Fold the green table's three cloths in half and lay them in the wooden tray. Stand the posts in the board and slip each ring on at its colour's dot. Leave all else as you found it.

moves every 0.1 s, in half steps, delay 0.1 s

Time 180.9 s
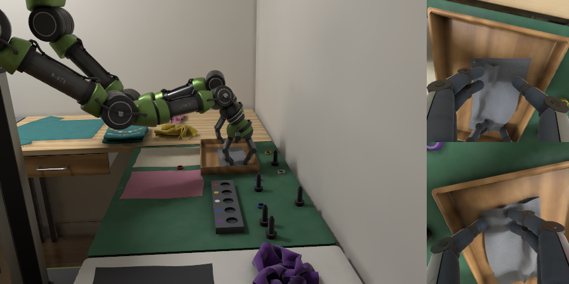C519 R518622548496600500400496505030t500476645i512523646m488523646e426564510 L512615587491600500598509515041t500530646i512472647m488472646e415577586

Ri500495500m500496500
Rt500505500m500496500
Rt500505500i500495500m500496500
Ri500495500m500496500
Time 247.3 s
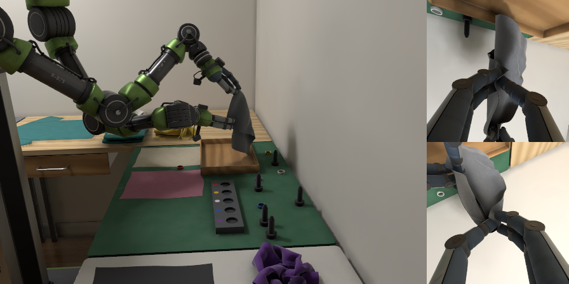C519 R517561563568565534498455589000t500491646i512504647m488504646e419565518 L511590558586532540458500591000t500505646i512497647m488497647e397585563

R497500494535522503500 L491496505500512498500
R497500494537522503500 L491498505500512498500
R497498494537522504500 L491496505500512498500
R499500494537522504500 L489498506500512500500
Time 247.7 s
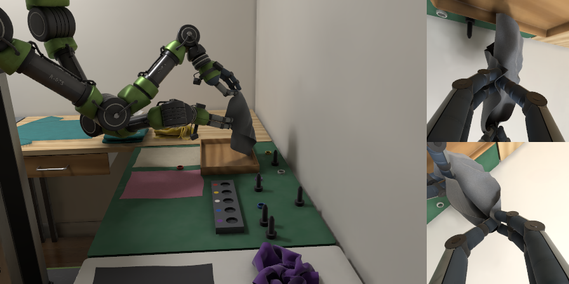C519 R517562562572558537510438578000t500491645i512503647m488504646e419567516 L510590558589531534464500593000t500505646i512497647m488497647e393588566

R497500494539520504500 L488496504500512500500
R497500494539520504500 L489498506500512500500
R497498492539520504500 L491496505500512500500
R497498492539518504500 L491496505500510500500
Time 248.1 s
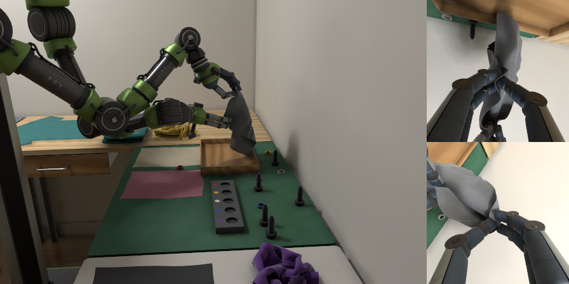C519 R517562561576551540521422559000t500491645i512503647m488504646e418570512 L508590559591532527472500596000t500505646i512497647m488497647e388590569

R497500494539518506500 L491496505500512500500
R497500494538518508500 L489496506500512500500
R497498494536518511500 L489498508500514500500
R497498492534518513500 L491496509500516500500
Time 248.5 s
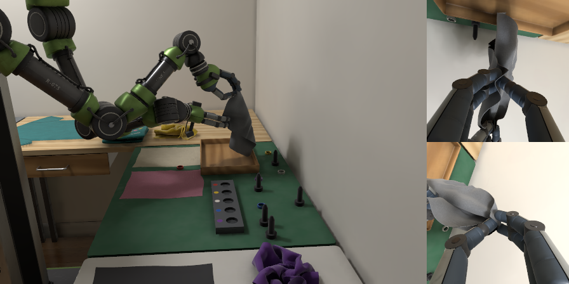C519 R517561560579545542528413540000t500492645i512503647m488504646e417572510 L507589560592532521477500597000t500505646i512497647m488497647e386592571

R497498494535518517500 L492496511500518500500
R497498492533520519500 L492496513500518500500
R497498492532520523500 L492496513500520500500
R497496492530520524500 L492496515500520502500
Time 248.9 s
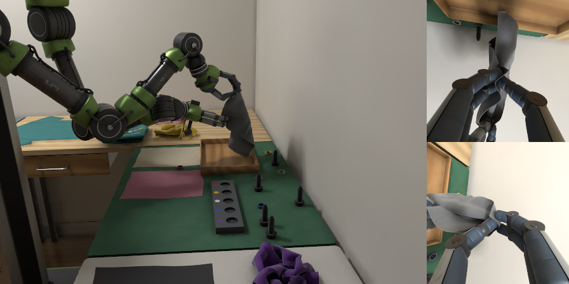C519 R517561559579544542541410517000t500492645i512503647m488504646e418573507 L506589562594532511488500599000t500505646i512497647m488497647e381594575

R497496492530520526500 L492494515500522502500
R497496492530522526500 L492494515500522502500
R497496492530522526500 L492494515500522502500
R497496494530522526500 L490494516500522502500
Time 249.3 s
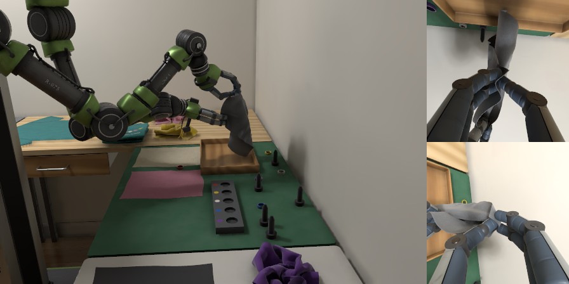C519 R516561558578548541553415498000t500492645i512503647m488504646e420572506 L505588564594533501498500600000t500505646i512497647m488497647e377595578

R497496492528522524500 L492494515500522500500
R497496492528524524500 L492496515500522500500
R497498492528524524500 L492494515500520500500
R497498494528524524500 L490496516500520502500
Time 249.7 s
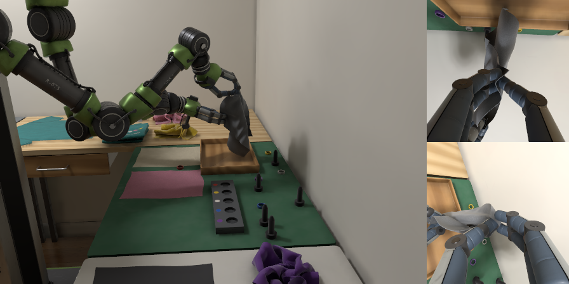C519 R516561557576553538563427475000t500492645i512503647m488504646e422571504 L504588566593534488512500599000t500505646i512497647m488497647e372596582

R497498492528524524500 L492494515500520502500
R497496492528526524500 L492494515500522502500
R497496492528524522500 L492494515500520502500
R497496494525522520500 L492494513502518500500
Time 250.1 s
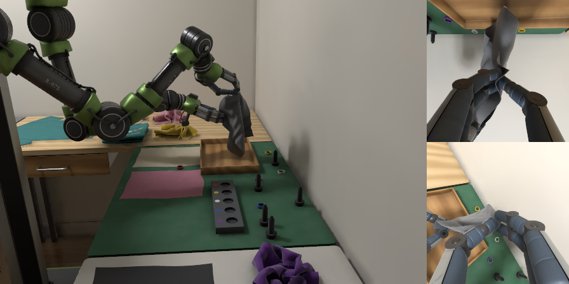C519 R516561556574557536567439458000t500492645i512503647m488504646e422571502 L503587568591535479522500597000t500505646i512497647m488497647e370597584

R497498494521520517500 L494494511500516500500
R497498494516516514500 L495496509500514500500
R497498496512512510500 L497496507500510500500
R497498496509508507500 L497498505
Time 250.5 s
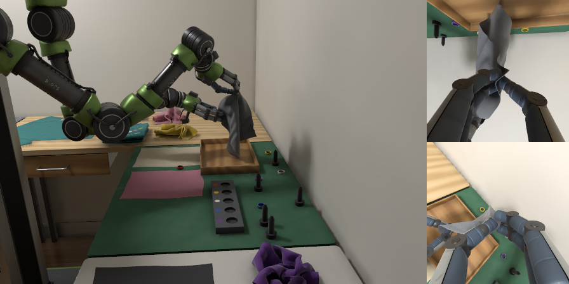C519 R516561555572560535567453443000t500492645i512503647m488504646e423571501 L503587570588536470532500595000t500505646i512497647m488497647e368597585

R498498498 L496498503500504500500
hold
hold
R498498498500502500500
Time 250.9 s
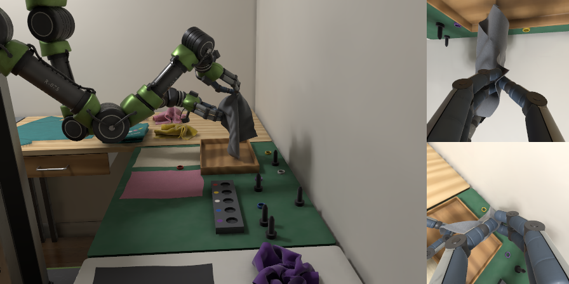C519 R516561555571561535566457439000t500492645i512503647m488504646e423571500 L502587571587536468535500594000t500505646i512497647m488497647e368597586

hold
hold
hold
hold
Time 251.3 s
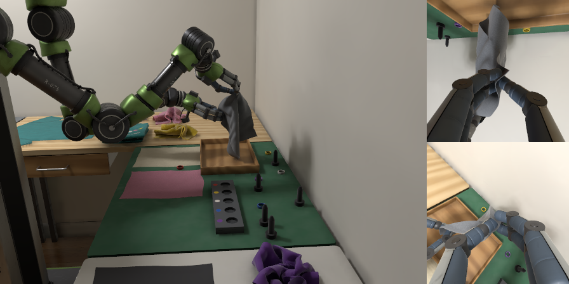C519 R516561555572561534566457438000t500492645i512503647m488504646e423571500 L502587571587536467535500594000t500505646i512497647m488497647e368597586

hold
hold
hold
hold
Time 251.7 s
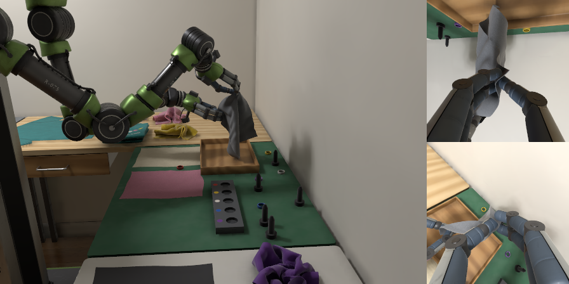C519 R516561555572561534566457438000t500492645i512503647m488504646e423571500 L502587571587536467535500594000t500505646i512497647m488497647e368597586

hold
hold
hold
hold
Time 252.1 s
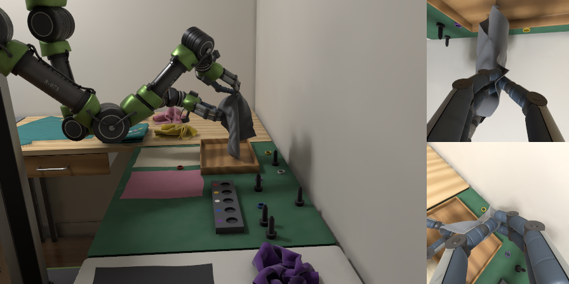C519 R516561555572561534566457438000t500492645i512503647m488504646e423571500 L502587571587536467535500594000t500505646i512497647m488497647e368597586

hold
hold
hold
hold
